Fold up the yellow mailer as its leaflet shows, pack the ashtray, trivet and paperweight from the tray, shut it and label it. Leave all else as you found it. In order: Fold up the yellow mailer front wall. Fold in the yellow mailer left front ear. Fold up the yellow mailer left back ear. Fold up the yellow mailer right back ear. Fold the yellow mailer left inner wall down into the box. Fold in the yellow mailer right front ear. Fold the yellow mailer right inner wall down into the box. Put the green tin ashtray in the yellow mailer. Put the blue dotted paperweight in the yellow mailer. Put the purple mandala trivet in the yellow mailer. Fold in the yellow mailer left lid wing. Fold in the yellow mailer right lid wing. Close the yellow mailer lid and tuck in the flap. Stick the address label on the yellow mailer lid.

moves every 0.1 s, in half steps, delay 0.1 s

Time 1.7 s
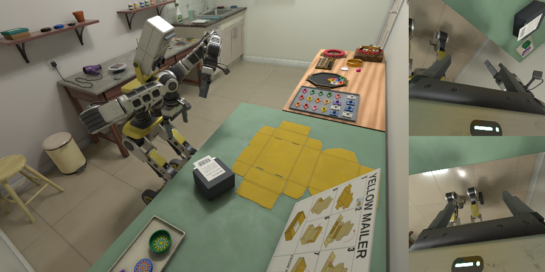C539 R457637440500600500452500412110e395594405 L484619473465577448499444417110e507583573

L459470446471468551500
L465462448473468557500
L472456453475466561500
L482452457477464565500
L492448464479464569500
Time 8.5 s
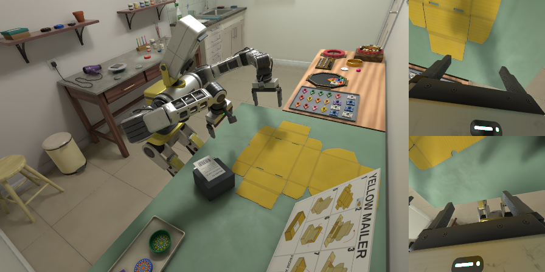C539 R508636440511591541428536441110e438593386 L566641478518598490421520557110e553604553

R571468566556550507500e524502503
R579462558560554509500e526504503
R590456549563558513500e528504503
R600454535565562517500e530506503
R609452517569568519500e530508505
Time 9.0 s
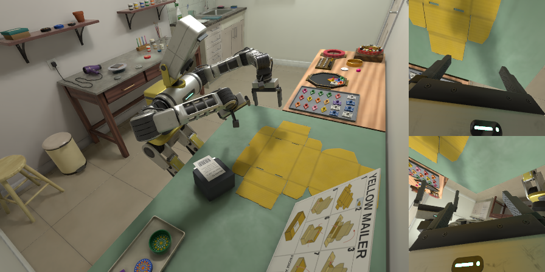C539 R527628455530565570411545497110e444594387 L566640477518598490421520558110e553604553

R614454498571572524500e530508505
R619460476573574526500e532508508
R622468456575576528500e534510508
R621476446575574528500e540512510
R615480448575572526500
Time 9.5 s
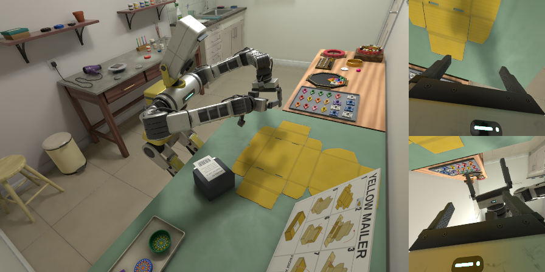C539 R561616451572526565434495575110e455596390 L566641478518598490421520557110e553604553

R609486451575570524500
R599490451579568522500
R589494450583568522500
R576502454587568522500
R562514459587566522500
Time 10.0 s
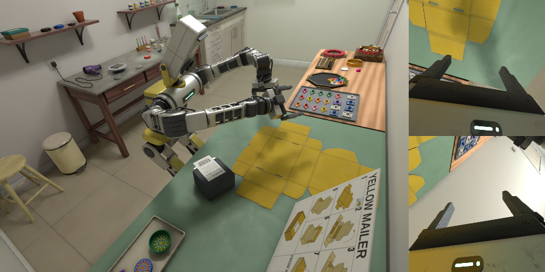C539 R587614437597512522493428569110e470599396 L566640477518598490421520557110e553604553

R546532464585566522500
R530550469583566522500e554522541
R512564467585568524500e546520538
R491572443589576524500e531516528
R470576416593582523500e515510513
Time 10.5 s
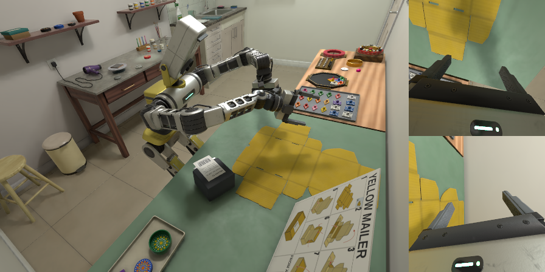C539 R595626427591534478532406488110e482605405 L566641478518598490421520557110e553604553

R455570406589582518500e502508498
R444564413583580516500e498508492
R441558433575578516500e496506494
R440552451567572515500e498500496
R442544467559566515500e494502494
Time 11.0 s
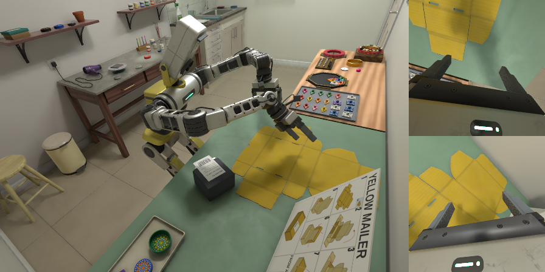C539 R582643406558572462502452412110e482607404 L566640477518598490421520558110e553604553

R443536477551562515500e494504494
R449530487545556514500e498504496
R456524496539548514500e498504498
R462518500533540512500e498504496
R468512502525532511500e498502498
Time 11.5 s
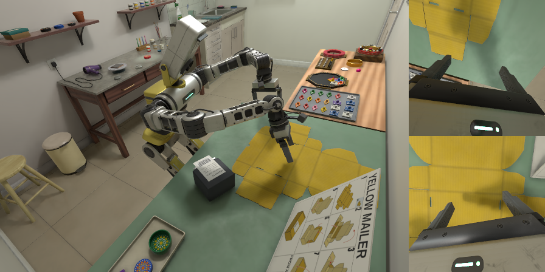C539 R568652402531592476458490410110e481608403 L566641478518598490421520557110e553604553

R476508503520526509500e502500500
R482506501514520507500
R490504501510512504500
R494502500
hold
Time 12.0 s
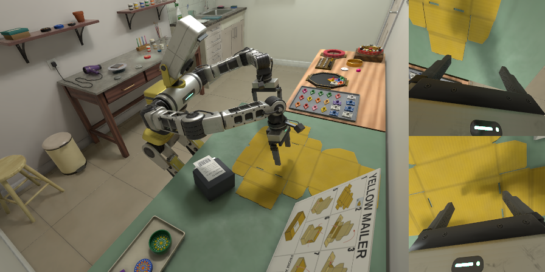C539 R563654403521597485442500419110e480608402 L566640477518598490421520557110e553604553

hold
L496502494500500500483
L482514465502500504500
L465528432506500508472
L456536414505500510500
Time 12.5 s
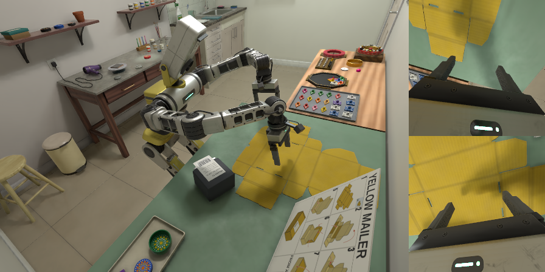C539 R563654403521597485442500419110e480608402 L563642473516598490420518558079e554605545

L454534412505500512484
L454534414505500512500e483508409
L458532420505500510500e478508417
L474520451
L491506484
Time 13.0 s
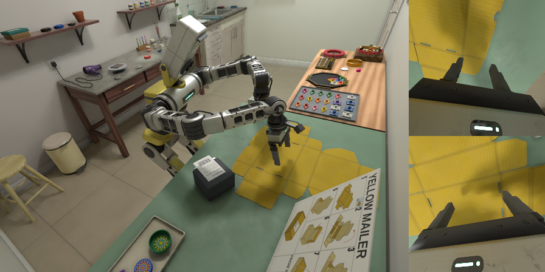C539 R563654403521597485442500419110e480608402 L552651451506600496419507558060e549607523

L500500500
hold
R500506500 L500502500
R498532502 L500510500
R496558502 L500522500
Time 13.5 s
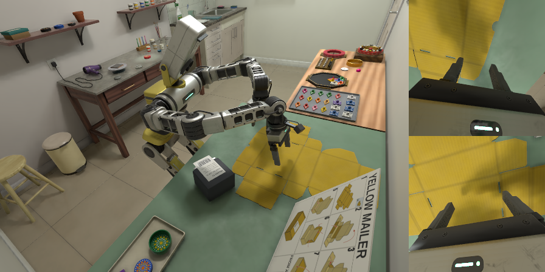C539 R563655403521597485442500419110e480609401 L551652450506600496419507558060e550608524

R496560500 L498530500
R498544502 L498530502
R500528500 L498528502
R500518500 L500526500
R500512500 L500516500
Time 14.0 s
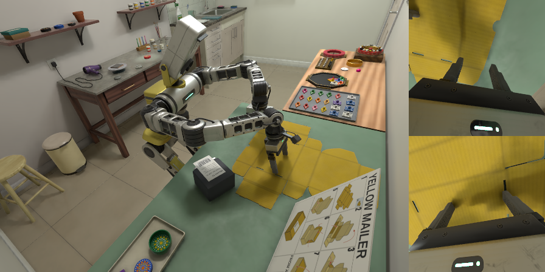C539 R563666403521597485442500419110e480614400 L551659450506600496419507558060e550611524

hold
hold
hold
R500520500 L497520490500498502500
R500530500 L493538484
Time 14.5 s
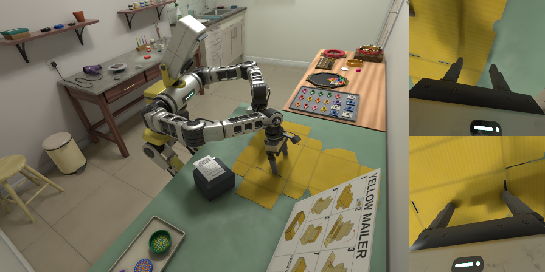C539 R563666403522596484442500419110e480614400 L550662450506600496419507558060e551613524

L495536486
L502522492
L512510491
L519504487
L515504489
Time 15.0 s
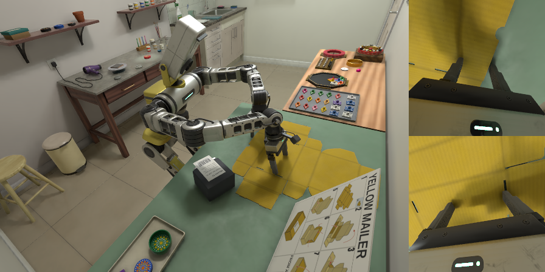C539 R563666403522596484442500419110e480615400 L551667447505600496419506558061e550616521

L508502492
R498532502 L508492494e498488500
L508478492
L510466491
L515460487
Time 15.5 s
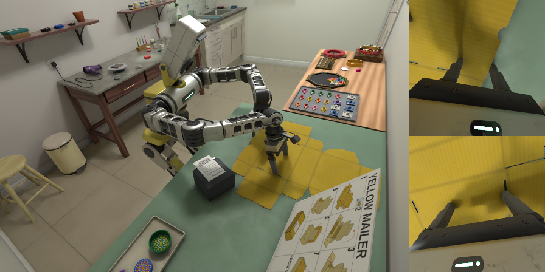C539 R563666403523596483441500419110e480615400 L552663447505600497419506558061e549613520

L521458483
L525460479
L525468479
L521480483496498498500
L502500494492498494500
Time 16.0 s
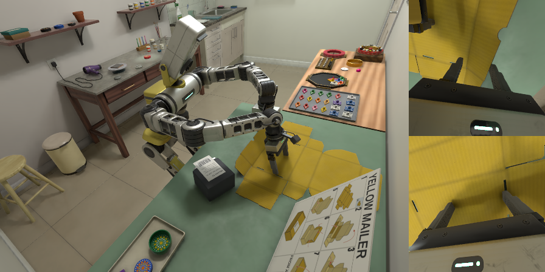C539 R563666403523596483441500419110e480615400 L556654444505600497419505558061e547610516

L484516507491500488500
L471524517487500483500
L471528519487498481500e518496547
R496528502 L483534511485498481500
R496526502 L498538502485500479500
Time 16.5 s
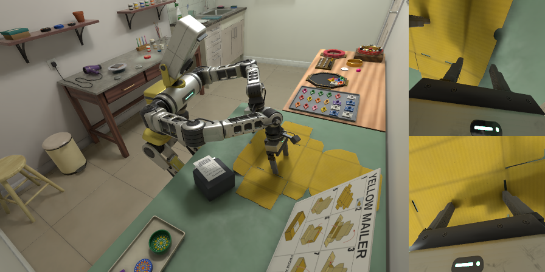C539 R563666403523596483441500419110e480615400 L550660447520597486421524556060e551610526

L508524494483500479500
L515502489483500479500
L519478487483504487500
L521462487482508497500
L527456481482510507500
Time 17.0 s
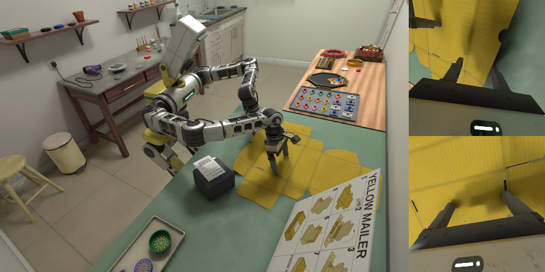C539 R563666403523596484441500419110e480615400 L553659445531590470427543552061e553610532

L537460476481510513491
L543468472481510517500
L548480468483510521490
L550494468487510521500
L552508469491508520492
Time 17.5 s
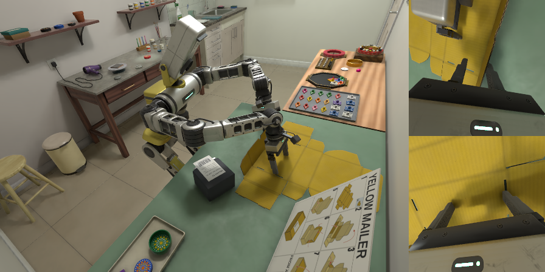C539 R563666403523596483441500420110e480615400 L563651438513588454425539553042e554615534

L550524468495506518500e495520472
Re502502500 L543536472501504516500
L537542478503502512500
L529542481505500510500
L521538487506500506500
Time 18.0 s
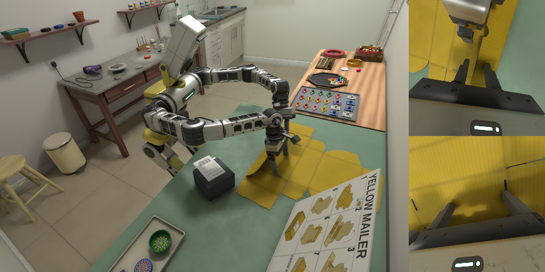C539 R563666403523596483441500420110e480614400 L572657432499588453422528555035e552619525

L516536491506500504500
L514534493
L514534495
hold
hold
